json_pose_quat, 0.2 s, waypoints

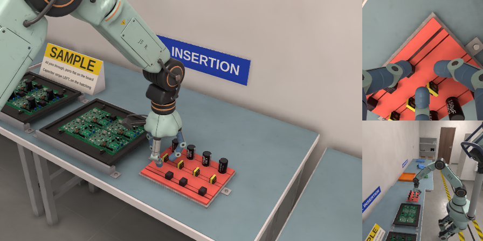R 483 -98 69, 1 -1 -100, 97 24 1, 30, tips 0 -23 147, 20 11 146, -20 11 147. Base. Camera -161 -539 682, 72 44 -54, 54 -84 4
{"arm": {"position": [0.483, -0.098, 0.069], "rotation": [0.005, 0.617, 0.787, 0.000], "gripper": 0.030, "thumb": [0.000, -0.023, 0.147], "index": [0.020, 0.011, 0.146], "middle": [-0.020, 0.011, 0.147]}, "base": [0.000, 0.000, 0.000]}

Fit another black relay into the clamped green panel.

{"arm": {"position": [0.475, -0.121, 0.060], "rotation": [0.005, 0.680, 0.733, 0.000], "index": [0.020, 0.011, 0.147]}}
